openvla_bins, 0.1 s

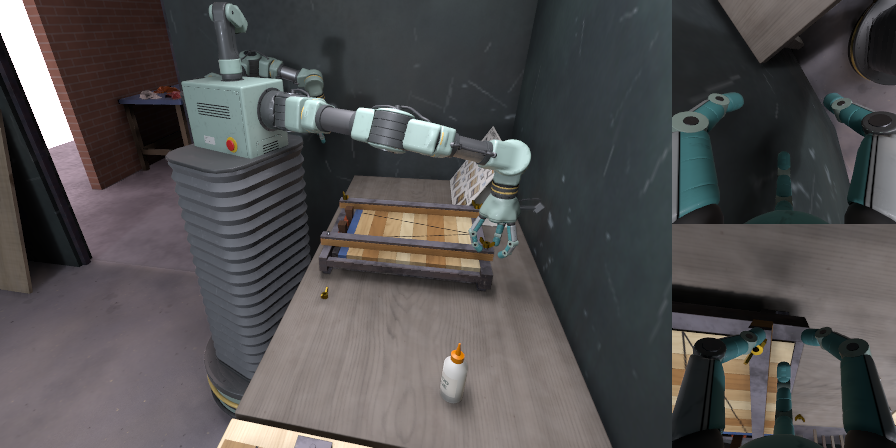R 406 60 966, 3 88 48, -59 40 -70, 47, tips 0 -33 147, 26 16 146, -27 15 147. L -40 -404 1677, 23 78 59, -27 63 -73, 100, tips 0 58 147, 51 -29 146, -50 -29 147. Base. Camera 663, -3 -88 -48

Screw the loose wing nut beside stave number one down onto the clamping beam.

122 129 127 128 124 126 82 128 128 128 128 128 128 128 128 128 128 128 128 128 128 128 180 128 128 128 128 128 128 128 128 128 128 128 128
